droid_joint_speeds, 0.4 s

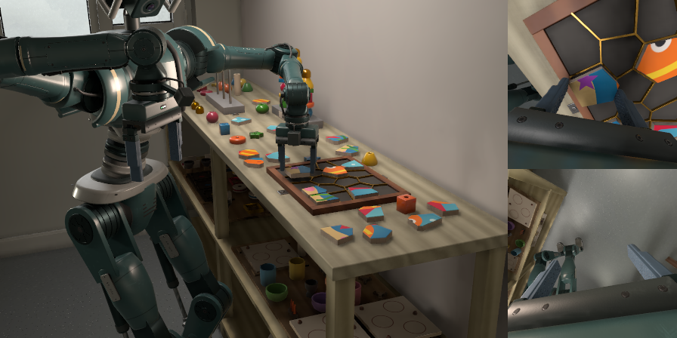R joints -9 109 20 113 -68 92 -152, 357 -394 260, 0 0 -100, 0 -100 0, 110. L joints 77 60 -93 122 -103 82 -19, 372 233 50, 0 1 -100, 99 15 0, 75. Torso joints 431. Base. Camera 962 -1209 597, -42 84 -33, 90 44 -3

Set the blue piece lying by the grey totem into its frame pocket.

[0.00, 0.00, 0.00, 0.00, 0.00, 0.00, 0.00, 0.00, 0.00, -0.02, -0.12, -0.03, -0.06, -0.10, 0.01, 0.35, -0.001, 0.000, 0.000, 0.000]
